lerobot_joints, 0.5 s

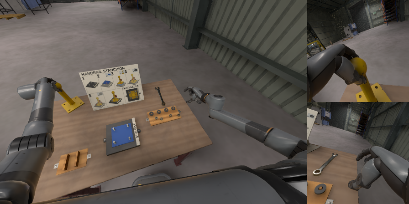R joints 6 68 -36 94 -12 -5 103, 607 -334 970, 38 37 -85, 92 -10 37, 46, tips 17 4 123, 27 90 124, 6 44 75, -13 40 67. L joints 39 35 8 46 21 -30 25, 762 583 1042, 51 -4 -86, -72 -57 -40, 44, tips 16 -10 125, 26 -71 124, 6 -69 123, -14 -43 56. Torso joints 774. Base. Camera 127 -11 1524, 63 -9 -77, -14 -99 0
{"right_j1.pos": 5.8, "right_j2.pos": 68.1, "right_j3.pos": -35.9, "right_j4.pos": 94.2, "right_j5.pos": -12.3, "right_j6.pos": -4.6, "right_j7.pos": 103.2, "right_grip.pos": 48, "right_thumb_x.pos": 17.3, "right_thumb_y.pos": 3.9, "right_thumb_z.pos": 123.2, "right_index_x.pos": 27.5, "right_index_y.pos": 89.6, "right_index_z.pos": 124.0, "right_middle_x.pos": 5.6, "right_middle_y.pos": 43.6, "right_middle_z.pos": 75.0, "right_ring_x.pos": -13.1, "right_ring_y.pos": 40.0, "right_ring_z.pos": 66.7, "left_j1.pos": 39.4, "left_j2.pos": 35.3, "left_j3.pos": 8.4, "left_j4.pos": 46.0, "left_j5.pos": 20.7, "left_j6.pos": -30.2, "left_j7.pos": 25.3, "left_grip.pos": 45, "left_thumb_x.pos": 16.2, "left_thumb_y.pos": -10.0, "left_thumb_z.pos": 125.0, "left_index_x.pos": 25.7, "left_index_y.pos": -71.2, "left_index_z.pos": 124.2, "left_middle_x.pos": 5.6, "left_middle_y.pos": -69.2, "left_middle_z.pos": 123.4, "left_ring_x.pos": -13.6, "left_ring_y.pos": -42.8, "left_ring_z.pos": 56.3, "t1.pos": 774.1, "forward.pos": 0.0, "left.pos": 0.0, "turn_left.pos": 0.0}

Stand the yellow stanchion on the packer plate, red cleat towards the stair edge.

{"right_j1.pos": 4.6, "right_j2.pos": 68.1, "right_j3.pos": -34.9, "right_j4.pos": 94.7, "right_j5.pos": -12.6, "right_j6.pos": -4.4, "right_j7.pos": 103.2, "right_grip.pos": 48, "right_thumb_x.pos": 17.3, "right_thumb_y.pos": 3.8, "right_thumb_z.pos": 123.3, "right_index_x.pos": 27.4, "right_index_y.pos": 89.0, "right_index_z.pos": 123.7, "right_middle_x.pos": 5.6, "right_middle_y.pos": 43.9, "right_middle_z.pos": 75.5, "right_ring_x.pos": -13.0, "right_ring_y.pos": 40.2, "right_ring_z.pos": 67.2, "left_j1.pos": 28.2, "left_j2.pos": 36.6, "left_j3.pos": 11.9, "left_j4.pos": 70.2, "left_j5.pos": 24.3, "left_j6.pos": -43.8, "left_j7.pos": 25.2, "left_grip.pos": 30, "left_thumb_x.pos": 18.7, "left_thumb_y.pos": -39.8, "left_thumb_z.pos": 121.7, "left_index_x.pos": 24.9, "left_index_y.pos": -54.9, "left_index_z.pos": 120.1, "left_middle_x.pos": 5.6, "left_middle_y.pos": -54.0, "left_middle_z.pos": 117.5, "left_ring_x.pos": -13.4, "left_ring_y.pos": -42.9, "left_ring_z.pos": 56.3, "t1.pos": 774.5, "forward.pos": 0.1, "left.pos": 0.0, "turn_left.pos": 0.0}
